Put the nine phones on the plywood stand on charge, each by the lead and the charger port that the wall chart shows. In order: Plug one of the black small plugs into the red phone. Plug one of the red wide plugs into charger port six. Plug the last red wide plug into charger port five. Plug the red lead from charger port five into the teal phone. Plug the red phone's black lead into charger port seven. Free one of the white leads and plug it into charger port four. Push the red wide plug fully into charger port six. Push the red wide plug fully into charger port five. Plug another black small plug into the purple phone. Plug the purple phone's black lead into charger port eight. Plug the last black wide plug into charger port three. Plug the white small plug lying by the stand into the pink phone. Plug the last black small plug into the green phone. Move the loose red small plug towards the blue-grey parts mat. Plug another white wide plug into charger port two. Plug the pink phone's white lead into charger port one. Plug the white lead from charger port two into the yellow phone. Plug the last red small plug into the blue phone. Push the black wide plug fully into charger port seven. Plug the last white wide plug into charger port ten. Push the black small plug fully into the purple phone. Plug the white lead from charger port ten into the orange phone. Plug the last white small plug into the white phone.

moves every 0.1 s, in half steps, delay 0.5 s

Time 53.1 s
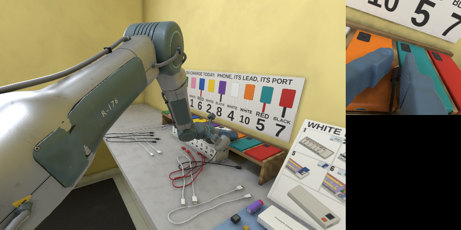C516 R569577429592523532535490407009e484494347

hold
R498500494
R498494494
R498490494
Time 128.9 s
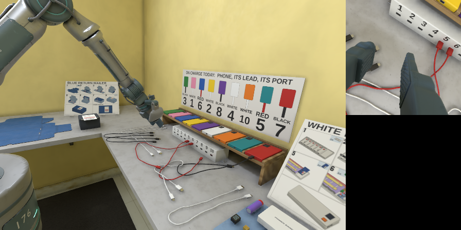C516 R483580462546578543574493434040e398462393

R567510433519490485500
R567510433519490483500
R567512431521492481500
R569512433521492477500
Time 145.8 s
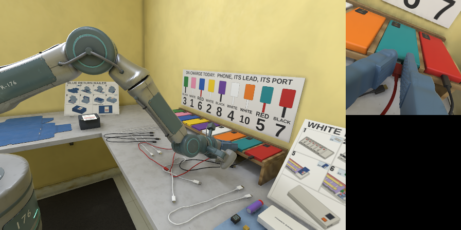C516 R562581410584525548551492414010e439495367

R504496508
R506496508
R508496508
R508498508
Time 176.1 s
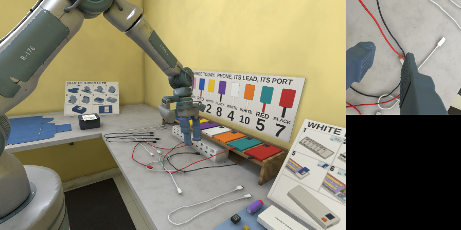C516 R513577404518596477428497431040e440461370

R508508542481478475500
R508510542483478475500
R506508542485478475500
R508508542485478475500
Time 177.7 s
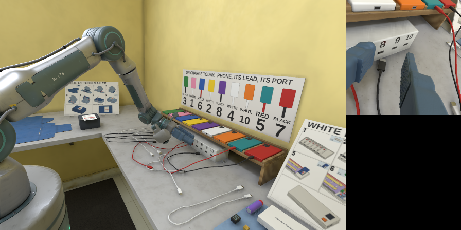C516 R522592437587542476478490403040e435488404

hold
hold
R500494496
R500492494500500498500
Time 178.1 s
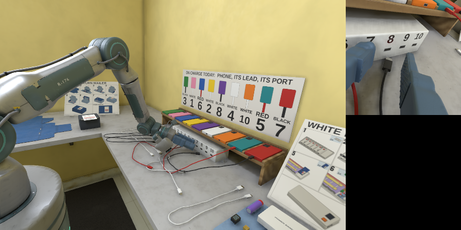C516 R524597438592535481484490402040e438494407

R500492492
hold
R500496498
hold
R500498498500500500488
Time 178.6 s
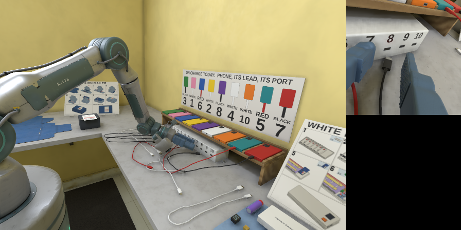C516 R523597437592535481484490402040e438494407

R506500498500492500500
R514504501500478500500
R520508503500470500500
R520510503500468500500
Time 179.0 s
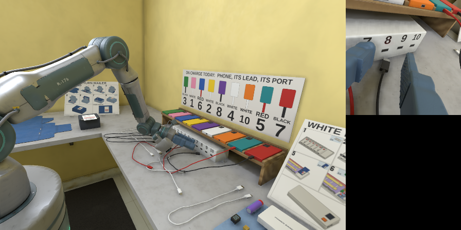C516 R524596437592534481484490402040e438493407

R520508503500468500500
R518508503500468502500
R520508503500468502500
R518510503500468500500
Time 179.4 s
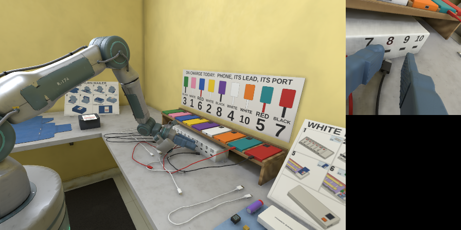C516 R525597437593534487490490401028e439493406

R512512501500478500500
R504514500502490500500
R500510500
R498504500
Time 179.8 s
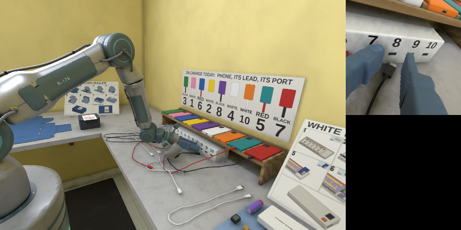C516 R530600438594534508513490401028e445491401

R498498496
R496498490
R499500488
R498502494
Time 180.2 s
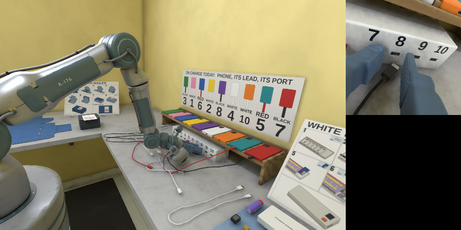C516 R533603439591535523528490405028e450492397

R498504498
R498506500
hold
hold
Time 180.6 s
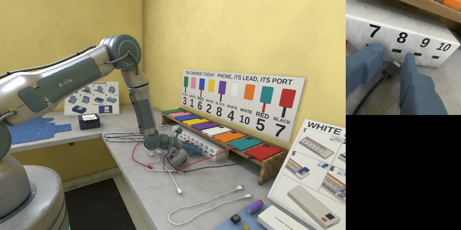C516 R533604438591535523528490405028e450493397

R500502502
R502498504498500500497
R502502506
R502506506498500500489
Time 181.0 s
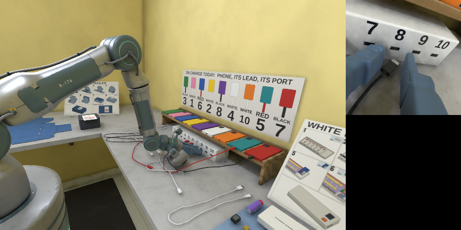C516 R533604438591534523528491404028e451494397

hold
R502504496
hold
R500504494498502500494
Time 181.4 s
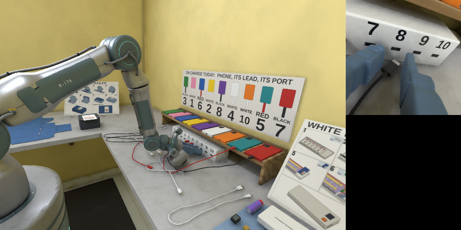C516 R533604438591534523528490405028e451494397

hold
R500502494
R500496492
R500488492500500500500
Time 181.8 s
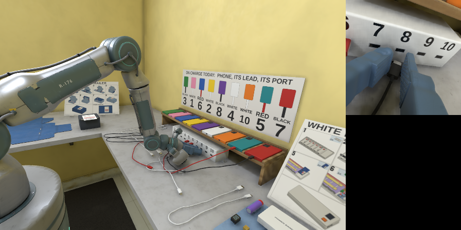C516 R533605440591535524528490405017e450494398

R500478494500500500507
R498470498
R498478500
hold
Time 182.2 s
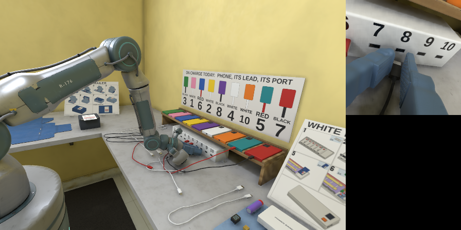C516 R533605440591535523528490404014e450494398

hold
hold
hold
hold
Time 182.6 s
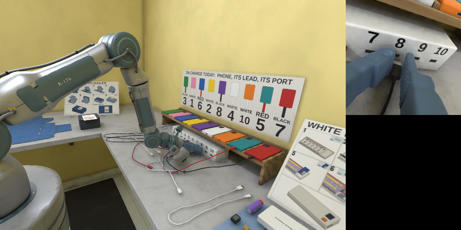C516 R533601439591535523528490404014e449492397

R494466494500500500490
R484438489
R459434474
R438454459
R424476451
R420488449
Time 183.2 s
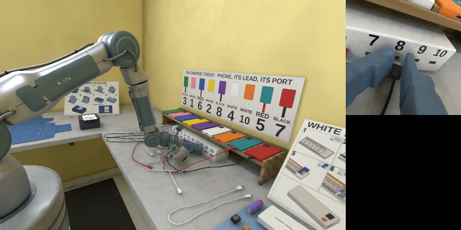C516 R533601439591535523528490404014e449491396

R418496448
R426496453
R453498470
R483498487
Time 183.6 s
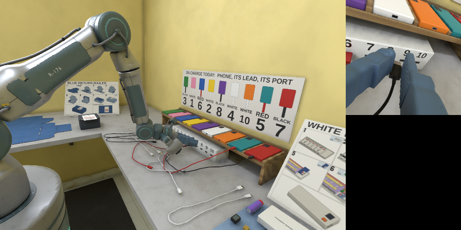C516 R524589433591535523528490405013e443480392

hold
hold
hold
R496498502 B501498500
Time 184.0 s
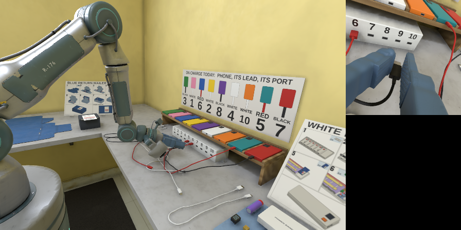C516 R508589424591535523528490405013e437474391

R494498506 B501496500
R492498510 B502494500
R489496514 B503491500
R489498520 B503489500
R487498521 B504487500
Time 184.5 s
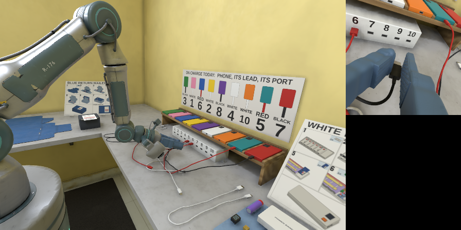C516 R508589423591535523528490404013e436474392

R483496525 B504486500
R485496525 B505485500
R485498525 B504485500
R485498523 B504485500
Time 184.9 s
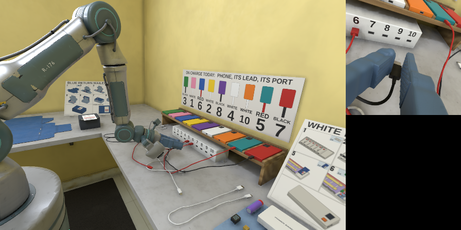C516 R507589423591535523528490404013e436474391

R485498523 B504486500
R487496519 B504488500
R489498516 B503490500
R491496512 B502492500
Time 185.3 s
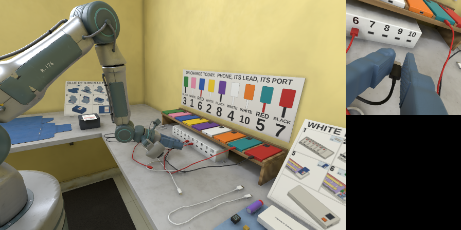C516 R508589423591535523528490404013e436475388

R494496508 B502494500
R496496504
hold
hold
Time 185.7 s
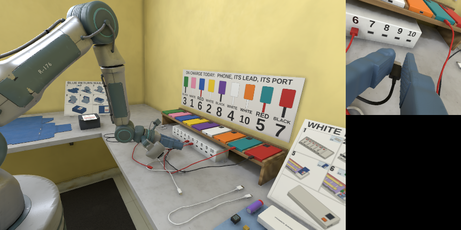C516 R508589423591535523528490404013e436475386

hold
hold
R511484520500494500500
R524474547500488500500
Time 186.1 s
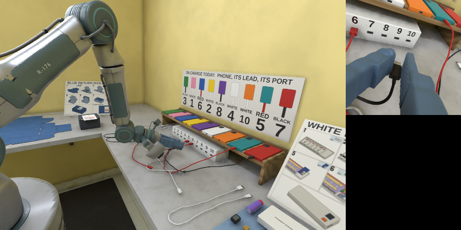C516 R508589423591535523528490404013e436475384

R537490570500482500500
R543520578502476498500
R547544570502472498500
R548552554502474500500
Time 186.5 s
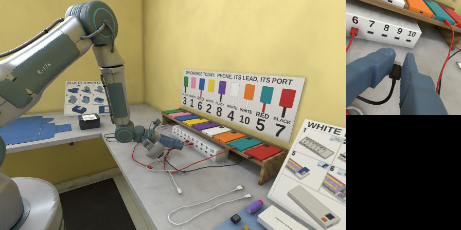C516 R508589423591535523528490404013e436475384

R539548536500480500500
R527538521500488500500
R512522509500494500500
hold
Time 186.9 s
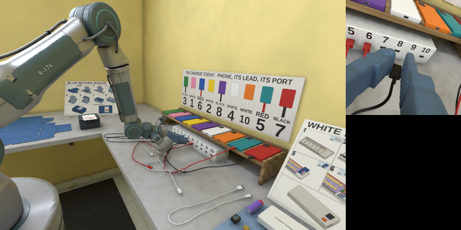C516 R515588436588534533538490408013e439478384

hold
hold
hold
R514496505
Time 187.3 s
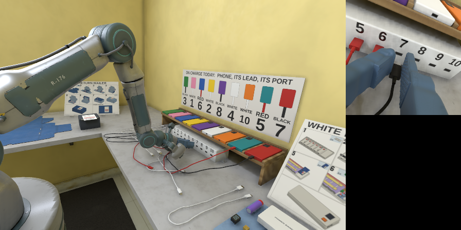C516 R523598445583534544550490414013e449488387

R528492509498502500500
R526494509
R512496505
hold
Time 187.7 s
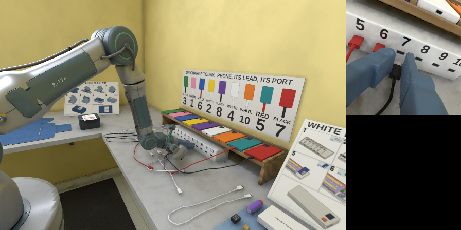C516 R524599446582534545551490415013e449489387

R502496500
R504496500500500498500
R504496500502500496500
R504492502509500486500
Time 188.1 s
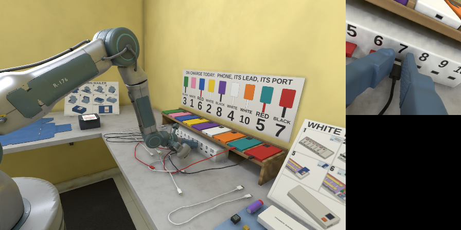C516 R528599447583535544551489414013e451490386

R504490502515500477500
R506488502519500471500
R506488502519500473500
R508488502513500481500
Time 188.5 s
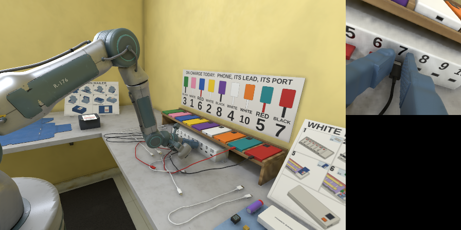C516 R529599448583534544550488414013e451491387

R512490505
R510496502502500498506
R510496502
R500498498500500500500
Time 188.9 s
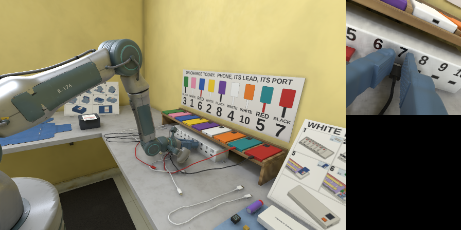C516 R529598448587517547549489414013e452497390

hold
hold
hold
hold
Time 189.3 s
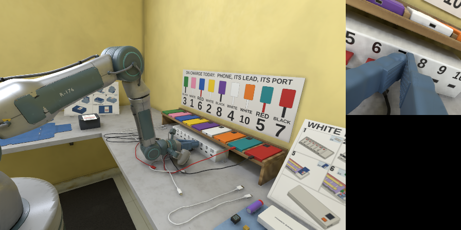C516 R530597449587511547548490413002e454502391

hold
hold
hold
hold
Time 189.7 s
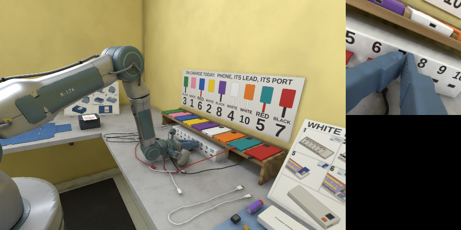C516 R530597449587511547548489413002e454502391

hold
hold
R489494485496494508505
R477492475491488516533
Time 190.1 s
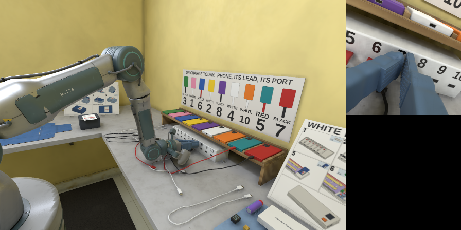C516 R530597449587511547548489413002e454502391

R469490469489484520500
R469494475489482518500
R481498485491488512500
R492498494
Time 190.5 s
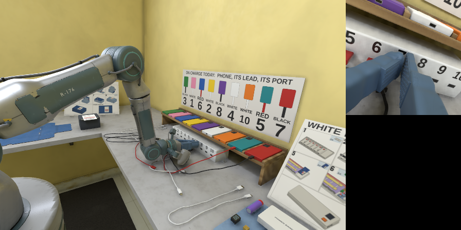C516 R529598448587511548549489413002e454502391

hold
hold
hold
hold
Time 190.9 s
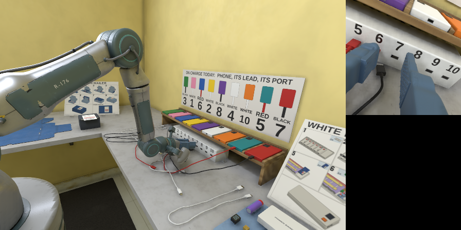C516 R524597443579525555559489420035e454491385

hold
hold
R498496500
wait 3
R490502500492514498478
R480508501484526495500
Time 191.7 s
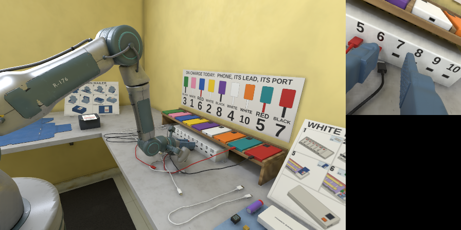C516 R524597443579527556560489421035e454489383

R472510507478532495500
R476512505480530497500
R488516501486520499500
R500520498
R506518494
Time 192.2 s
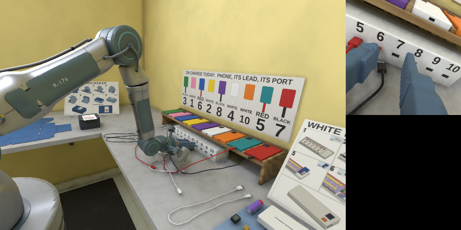C516 R524597443581527553557488419035e452490385

R502516494500500500487
R498506500
R496500504
hold
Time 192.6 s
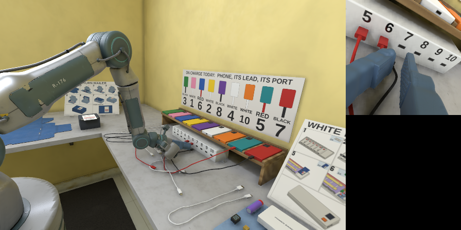C516 R519600444589531533541475412013e443492393

hold
hold
R495496486502512498500
R491494474502524498500
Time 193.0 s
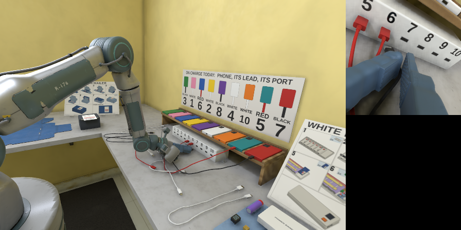C516 R520604444589531532540475412002e444495394

R491496466500534500500
R496496460500538500500
R500498458500540500500
R502498458500540500500
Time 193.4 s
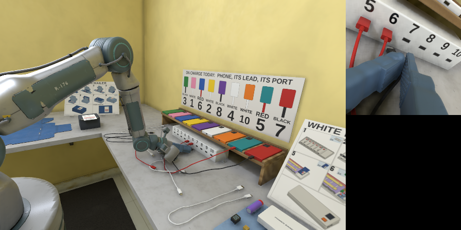C516 R520604445589531532540475412001e444495394

R506498460500540500500
R506498460500540500500
R506502464500538500500
R505502466500538498500
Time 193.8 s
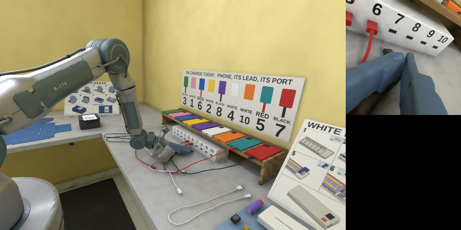C516 R519604438594531513521475405001e440496397

R505500468500540498500
R503500472500538500500
R503498482500524500500
hold
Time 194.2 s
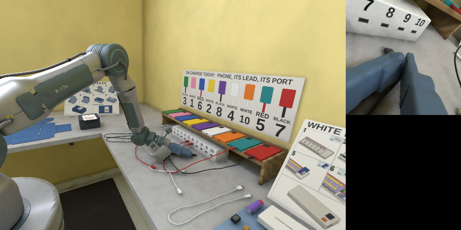C516 R520604430594531486494475403001e439500399

hold
hold
hold
R498498494500500500513
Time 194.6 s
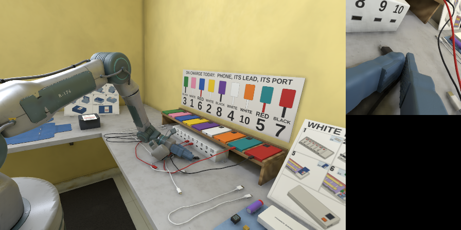C516 R521605425587531461468475409001e441507401

R496498492
hold
R498496496500500500512
R502490502500496500500
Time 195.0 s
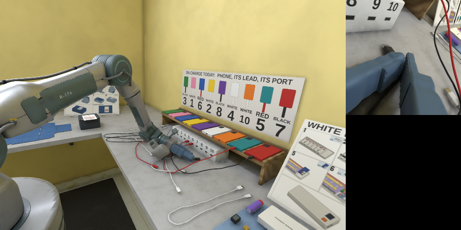C516 R521605424585531458464475410001e441508402

R504480504500490500526
R504476500504482500500
R504478494508474500500
R504484494510470500500
